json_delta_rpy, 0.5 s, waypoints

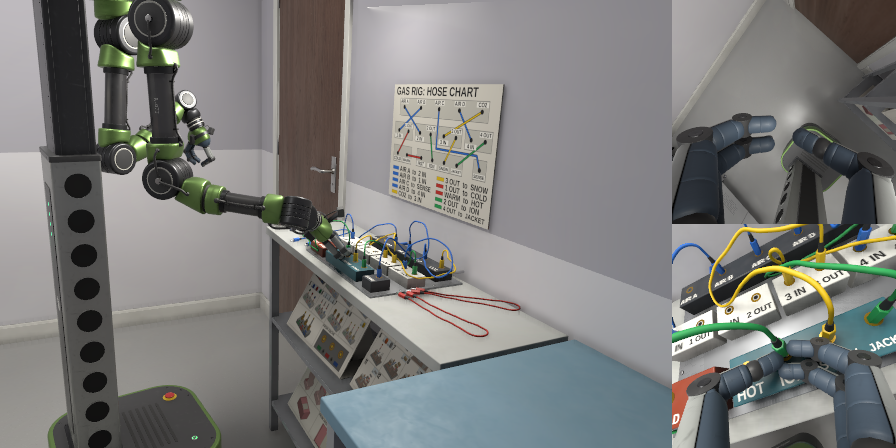R 518 -411 897, 70 -14 -69, -38 -90 -20, 0, tips 0 -9 130, 12 11 131, -12 1 127. L 358 341 1058, 11 33 -94, 48 -84 -24, 16, tips 0 17 130, 12 -16 131, -12 -16 130. Base. Camera -301 -1566 1334, 54 80 -24, 83 -55 3

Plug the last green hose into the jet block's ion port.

{"right": {"position": {"x": -2.9, "y": 0.4, "z": -2.3}, "rotation": {"roll": 0.1, "pitch": 5.6, "yaw": -0.5}, "thumb": {"thumb_x": 0.0, "thumb_y": 8.9, "thumb_z": -5.0}, "index": {"index_x": 0.0, "index_y": -12.6, "index_z": -8.4}, "middle": {"middle_x": 0.0, "middle_y": -1.5, "middle_z": -0.5}}, "left": {"position": {"x": 0.2, "y": -0.1, "z": 0.2}, "thumb": {"thumb_x": 0.0, "thumb_y": 0.5, "thumb_z": 0.2}, "index": {"index_x": 0.0, "index_y": 0.5, "index_z": 0.4}, "middle": {"middle_x": 0.0, "middle_y": 0.7, "middle_z": 0.4}}}
